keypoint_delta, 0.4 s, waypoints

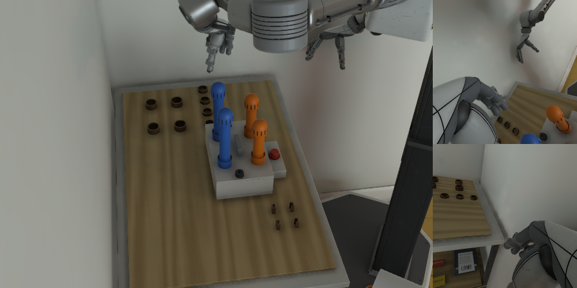R 369 1179 1704, -17 94 -28, -87 -1 49, 104, tips 9 -10 133, 25 112 135, 7 113 135, -11 113 131. L 0 901 1320, -3 100 -2, -37 -3 -93, 80, tips 11 -3 134, 26 -99 136, 7 -98 135, -11 -44 71. Base. Camera 2079, -1 68 74, 100 1 0

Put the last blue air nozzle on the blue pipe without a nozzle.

R500500500500500500500500500t500500500i500500500m500500500r500500500 L502462472503502497506500505t500499500i500500500m500500500r500500499 B500500500
